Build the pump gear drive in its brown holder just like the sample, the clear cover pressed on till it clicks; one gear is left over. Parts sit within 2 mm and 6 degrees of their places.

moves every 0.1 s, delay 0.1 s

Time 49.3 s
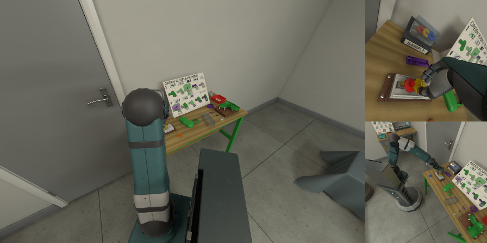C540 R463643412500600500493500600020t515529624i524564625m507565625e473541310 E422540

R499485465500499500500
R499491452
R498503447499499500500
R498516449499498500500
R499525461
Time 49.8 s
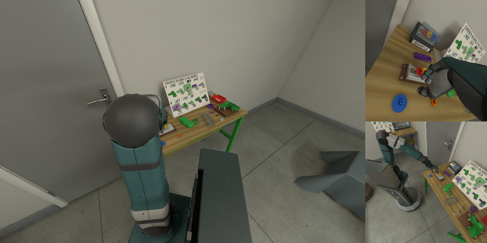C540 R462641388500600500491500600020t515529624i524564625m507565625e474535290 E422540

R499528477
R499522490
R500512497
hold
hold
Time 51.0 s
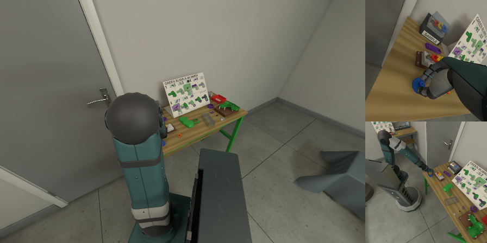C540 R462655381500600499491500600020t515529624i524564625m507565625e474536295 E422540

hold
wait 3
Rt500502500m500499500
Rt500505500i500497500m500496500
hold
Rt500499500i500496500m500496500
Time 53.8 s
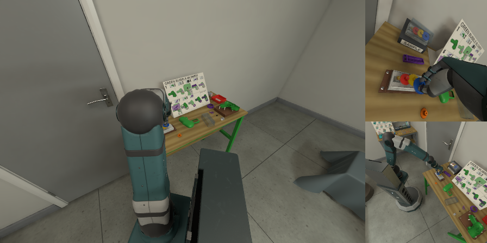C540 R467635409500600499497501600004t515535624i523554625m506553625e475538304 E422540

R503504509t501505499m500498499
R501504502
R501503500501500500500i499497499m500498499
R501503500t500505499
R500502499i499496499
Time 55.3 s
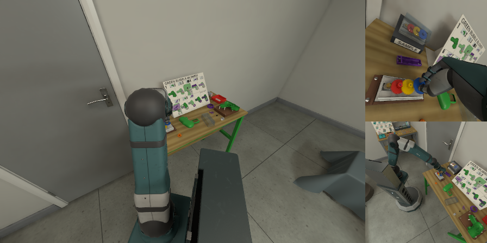C540 R468639415499600501499499600002t515535624i524553625m506552625e475541311 E422540

R500511500
R500509500
R500506500
hold
hold
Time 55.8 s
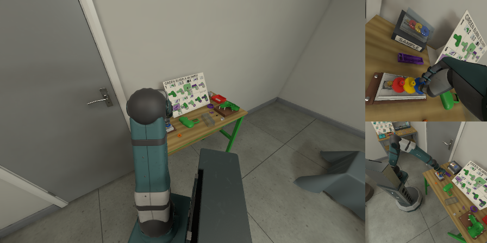C540 R468644415499600501499499600002t516536624i524553625m506552625e475542313 E422540

Rt501504499i499497499
Rt500501500i500499500m500499500
R500500500t500499500i500501500m500501500
Rt500497500i500503500m500503500
Rt500495500i500505500m500505500
Rt500482500i502521500m500517499
Rt500472500i500535498m500531500
Rt500463499i498542496m500533501
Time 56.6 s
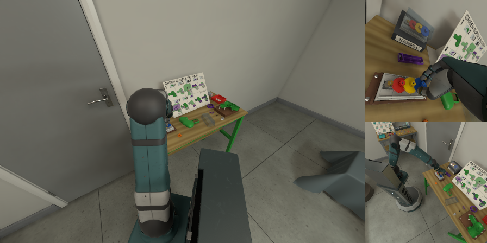C540 R468644415499600501499499600027t516524624i525568626m506564624e475542313 E422540

Rt499480500i498523499m500524501
Ri499506501
Rt500501500i501496502
hold
R500499500t500501500
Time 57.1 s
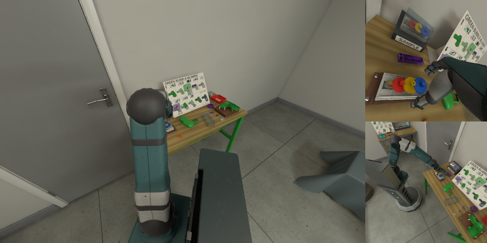C540 R468644415499600501499499600081t515499624i524595625m506594626e475542313 E422540

R500495500
R501491500500501501500
R509489502501507503500
R519489505503513506500
R528492507505516508500
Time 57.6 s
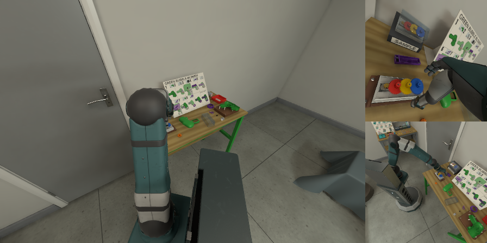C540 R471640416496600502505498600080t515499624i524594625m506594626e475541312 E422540

R534495509505517508500
R537498509504517507500
R538499510505516507500
R538500509505516507500
R539500509506517508500
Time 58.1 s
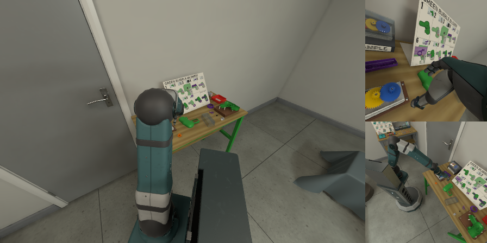C540 R488638421484598514535493593080t515499624i524594625m506594626e479542312 E422540

R540501510506517508500
R540500510506516507500
R540500510506516507500
R540501509507516508500
R541501509507516508500
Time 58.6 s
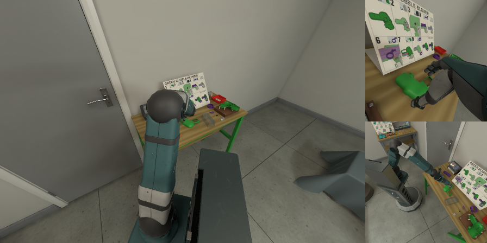C540 R507638427476592530562491578080t515499624i524594625m506594626e485544316 E422540

R542501509507515508500
R542501510508515507500
R542502510508515508500
R542503510509515508500
R543504510509515508500
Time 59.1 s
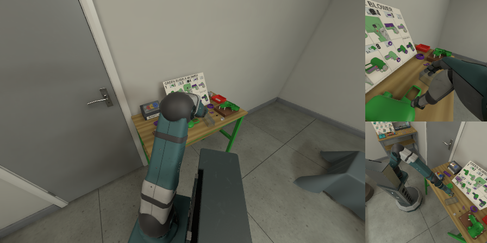C540 R528638434474583548582493556080t515499624i524594625m506594626e492548321 E422540

R542507509509514508500
R538511509509514508500
R529515506509511508500
R520517503508509506500
R511512501
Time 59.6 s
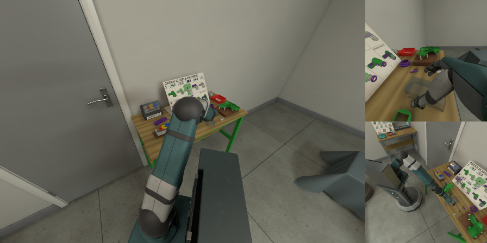C540 R546643439476571567594499535080t515499624i524594625m506594626e501556328 E422540

hold
hold
R501500499
hold
hold
hold
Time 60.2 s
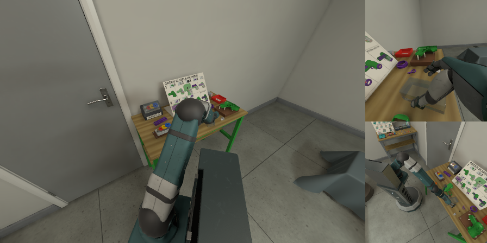C540 R548645439476568569594500533080t515499624i524594625m506594626e502558329 E422540

R499509499500500501500t500505500i500495500m500496500
R498518498
R498520499t500505500i500495500m500495500
R499514499501500500500t500503500i500499500m500499499
R500507499t500507500i499497500m500497499
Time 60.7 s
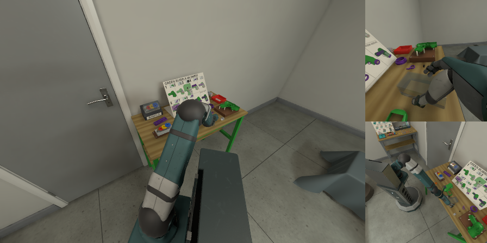C540 R547652439476568569595500533070t515504624i524589625m506590626e503560331 E422540

R500503500t500501500i500499500m500499500
hold
hold
Rt500505500i500495500m500494500
Rt500505500m500490500
Rt500505500i500495500m500495500
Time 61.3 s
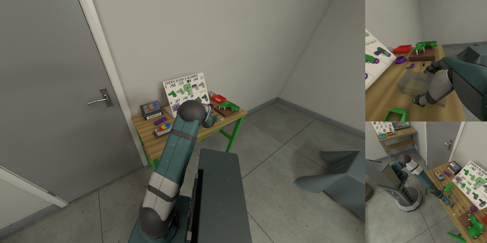C540 R547653439476568570595500532062t515508624i524585625m506585625e504561332 E422540

Rt500504500i500495500m500495500
Rt500506500i500497500m500497499
Rt501521497i499491499m500489497
Rt503536492i498484498m500483495
Rt503539490i498482497m500481495
R500498500t503537491i499481497m500480495
R499491500t502532493i499483498m500482496
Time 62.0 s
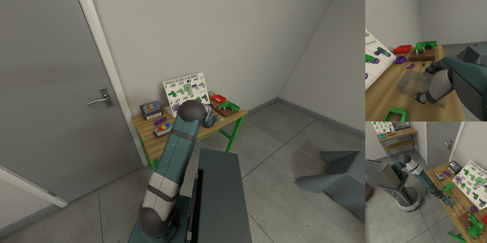C540 R547653439476568570595500532052t515513624i524580625m506580625e504561332 E422540

R498482500t501527495i499486498m499485497
R495471502500499500500t501521497i499490499m499489498
R491463504500498500500t501516498i499493499m500491498
R482462509500496500500t501512499i499495500m500493499
R472467514500495500500t501510499i500496500m500494499
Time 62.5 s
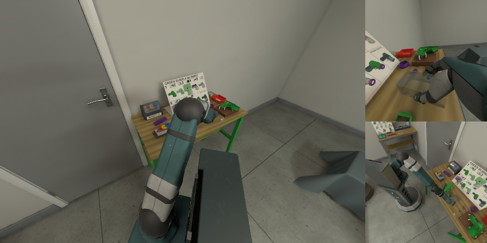C540 R545642440475568569594500534052t515512625i524580625m506580625e501556328 E422540

R464478517500493500500t501512499
R461489518500493500500t501517498i499492499m500491498
R467497516500494500500t501520497i499491499m500489498
R475499513500496500500t501521497i499490499
R485500507500497500500
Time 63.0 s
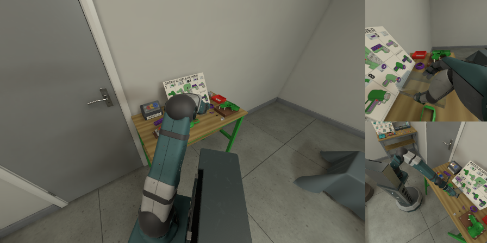C540 R529632448468568566590500543053t515512624i524580626m506580625e494553327 E422540

Ri499491499
hold
Rt501519498
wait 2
Rt501518498i500492499m499491498 B499500501
Rt501519497 B496500504
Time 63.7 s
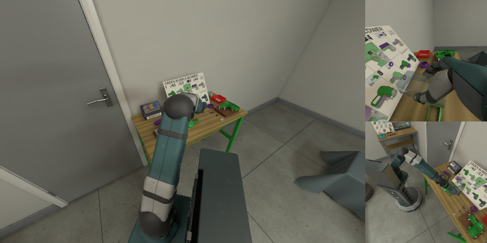C540 R525632449467568565589500545053t515512625i524580626m506580626e493554328 E422540

Rm500490498 B491500508
Ri499492499 B485500513
B480500517
R500500500 B475500522
R499500500 B471499526
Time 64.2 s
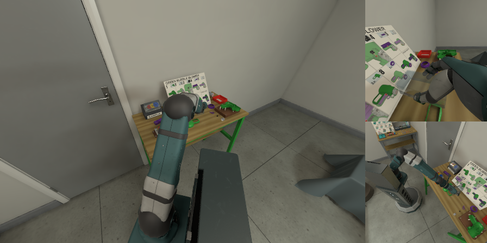C540 R525632449467568565589500545053t515512624i524580625m506580626e493554328 E422540

B466499531
B461499533
B456499536
R500499500 B453498541
B449498545
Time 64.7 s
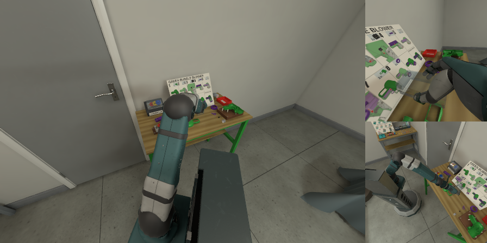C540 R525632449467568565589500546052t515512624i524580625m506580626e495554328 E422540

B445497548
Rt501518498m499491498 B441497550
B438497553
B436497554
B433496558
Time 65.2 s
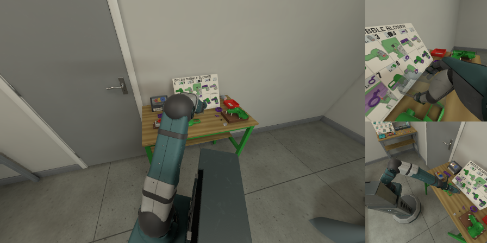C540 R525632449467568565589500546053t515512624i524580625m506580626e493554328 E422540

R499500500 B430496561
B427496562
B426496563
B425495565
B424495566
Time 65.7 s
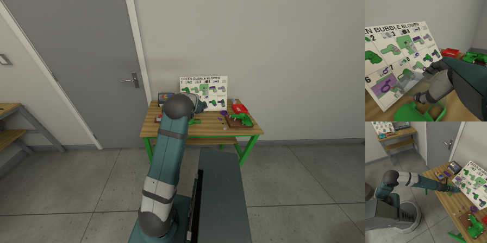C540 R524632449467568565589500546053t515512624i524580625m506580626e493554328 E422540

B423495565
B422495566
B422495566
B423495566
B423495566
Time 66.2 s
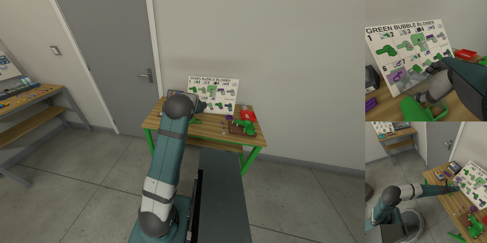C540 R524632449467568565589500546053t515512624i524580625m506580626e493554328 E422540

B424495565
B425495563
B427495562
B429495560
B431496558
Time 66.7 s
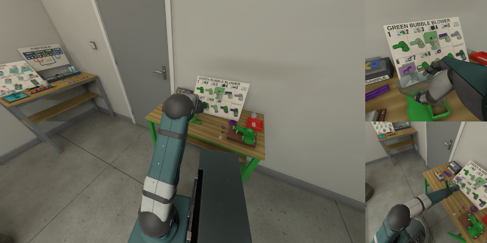C540 R524632449467568565589500546053t515512624i524580625m506580626e493554328 E422540

B434496555
B437496554
B440496551
B443497547
B447497543
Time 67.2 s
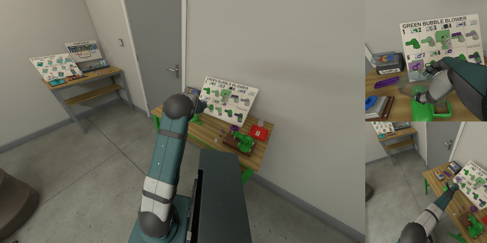C540 R524632449467568565589500546053t515512624i524580625m506580626e493554328 E422540

R500500500 B451497540
Rt500519498m500490498 B455498536
B459498531
R500500500 B463499528
B468499524
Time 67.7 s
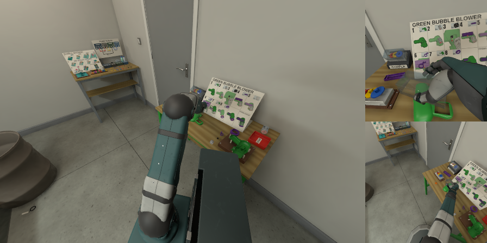C540 R524632449467568565589500546053t515512624i524580625m506580626e493554328 E422540

R501500500 B473499520
B478499516
B482499512
B488500508
B493500504
